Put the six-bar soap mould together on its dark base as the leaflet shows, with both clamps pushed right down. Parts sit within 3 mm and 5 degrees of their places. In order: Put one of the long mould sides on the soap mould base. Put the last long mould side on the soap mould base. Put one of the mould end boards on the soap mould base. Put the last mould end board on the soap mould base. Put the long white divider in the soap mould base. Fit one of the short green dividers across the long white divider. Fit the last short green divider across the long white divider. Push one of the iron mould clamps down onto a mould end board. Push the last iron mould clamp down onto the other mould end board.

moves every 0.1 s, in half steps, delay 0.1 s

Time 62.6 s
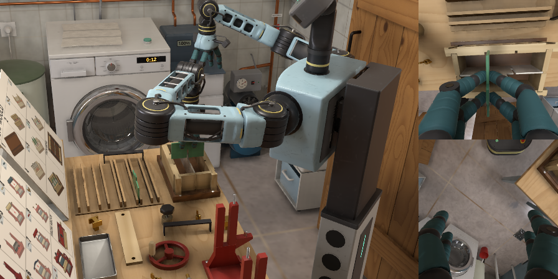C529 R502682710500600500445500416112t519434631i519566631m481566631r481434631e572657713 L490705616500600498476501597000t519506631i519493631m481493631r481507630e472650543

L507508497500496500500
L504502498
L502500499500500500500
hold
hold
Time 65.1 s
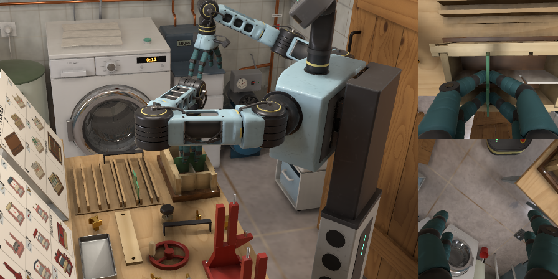C529 R502682710500600500445500416112t519434631i519566631m481566631r481434631e572657713 L492717616500600497475503597000t519506631i519493631m481493631r481507630e472655544

L502512499
L502512499
L502514499
L502514499
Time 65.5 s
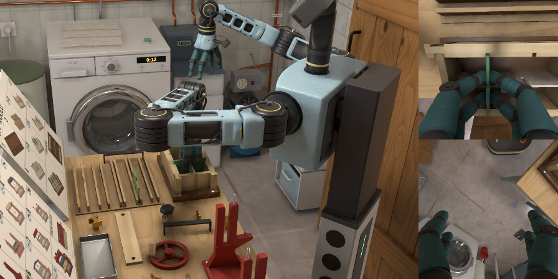C529 R502682710500600500445500416112t519434631i519566631m481566631r481434631e572657713 L492720616500600497475503597000t519506631i519493631m481493631r481507630e472656544

L501514497
L501514497
L501510497
L502506499
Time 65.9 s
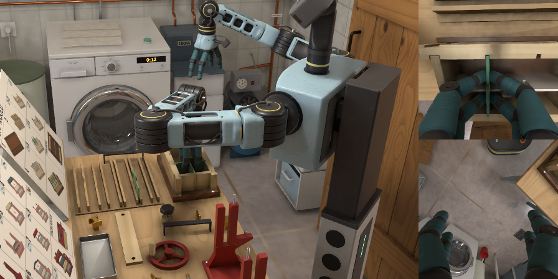C529 R502682710500600500445500416112t519434631i519566631m481566631r481434631e572657713 L491722616500600497475503597000t519506631i519493631m481493631r481507630e472657544

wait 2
L502502499t500489494i500518490m500518490r500484491
L502500499t499500500i500500501m500500501r500500501
L502498499t500502500i500498500m500498500r500502500
L502494499t500504500i500496500m500496500r500504500
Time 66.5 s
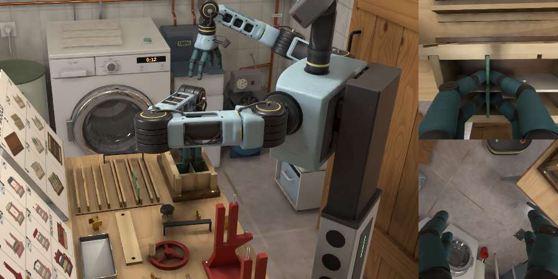C529 R502682710500600500445500416112t519434631i519566631m481566631r481434631e572657713 L492722616500600497475503597001t518508631i519491632m481491632r481508631e472657544

L502472499t500511500i500490499m500490499r500510500
L498446496500502500500t500512500i500489499m500489499r500512500
L479424485500512500500t500508500i500493499m500492499r500508500
L455418475500526500500i500497500m500497500r500503500
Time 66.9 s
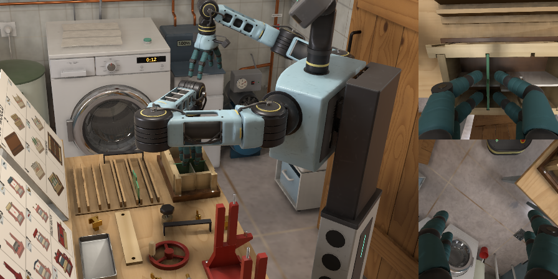C529 R502682710500600500445500416112t519434631i519566631m481566631r481434631e572657713 L490715616500600497477502597021t518519631i519481631m481482631r481518631e472654543

L433440465500552500500
L423466460500578500500t500499500
L420486459500596500500e513494453
L425496460501602502500e514496455
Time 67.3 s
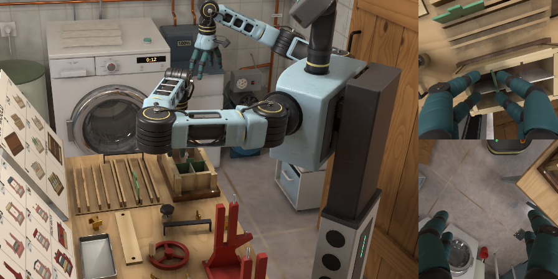C529 R502682710500600500445500416112t519434631i519566631m481566631r481434631e572657713 L478707610500600498516502599021t518519631i519481631m481481631r481518631e474652534

L427500461503602501500
L427500461503604501500
L427506461500604500500
L428512463500602500500
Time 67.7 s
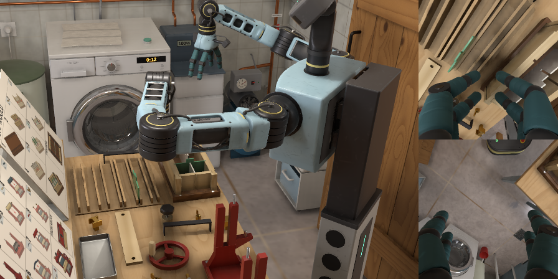C529 R502682710500600500445500416112t519434631i519566631m481566631r481434631e572657713 L465708603499600500570500571021t518518631i519481631m481482631r481518631e476652527

L429526464500592500500
L434538467500578500500
L453544474501552502500
L474542485501528502500
